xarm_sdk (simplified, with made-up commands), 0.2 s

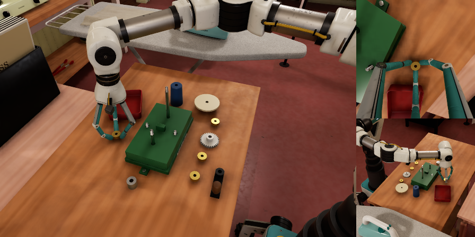R 696 40 14, 5 7 -100, 99 11 6, 23, tips 0 -18 199, 15 9 200, -15 9 199. Camera 286 424 598, 32 -64 -70, -90 -44 -1
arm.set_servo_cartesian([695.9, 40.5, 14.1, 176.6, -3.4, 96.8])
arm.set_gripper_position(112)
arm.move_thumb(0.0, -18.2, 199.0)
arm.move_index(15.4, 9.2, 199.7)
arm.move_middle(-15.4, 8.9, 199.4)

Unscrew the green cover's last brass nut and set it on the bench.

arm.set_servo_cartesian([695.6, 40.0, 20.8, 176.6, -3.4, 97.3])
arm.set_gripper_position(123)
arm.move_thumb(0.0, -19.6, 198.9)
arm.move_index(17.4, 9.2, 199.7)
arm.move_middle(-16.4, 8.9, 199.4)
